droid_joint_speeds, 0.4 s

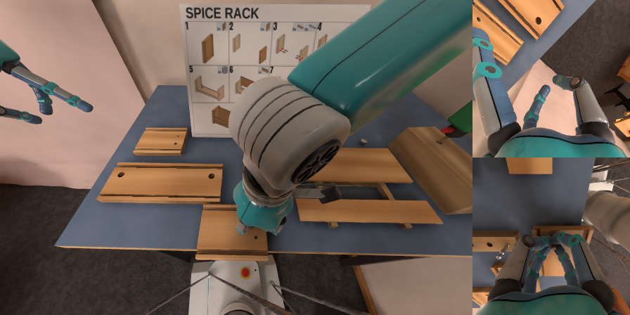R joints 70 20 -104 113 58 -69 -13, 240 -53 28, 0 0 -100, -63 78 0, 7, tips 0 -6 121, 9 0 122, 0 14 123, -9 0 122. L joints 69 71 -83 110 -96 69 -132, 418 326 157, 1 0 -100, -100 10 -1, 10, tips 0 12 124, 96 0 109, 0 -11 123, -93 0 111. Torso joints 544. Base. Head -5 52. Camera 151 -7 331, 61 -5 -79, -9 -100 0

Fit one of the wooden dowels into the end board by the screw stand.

[0.01, 0.01, 0.01, 0.02, 0.01, -0.01, 0.01, 0.80, 0.000, -0.023, 0.006, 0.018, 0.000, 0.003, 0.000, 0.018, -0.001, -0.018, 0.000, 0.003, 0.00, 0.00, 0.00, 0.00, 0.00, 0.00, 0.00, 0.92, 0.000, 0.000, 0.000, 0.000, 0.000, 0.000, 0.000, 0.000, 0.000, 0.000, 0.000, 0.000, 0.000, 0.000, 0.000, 0.000, 0.00, 0.00]
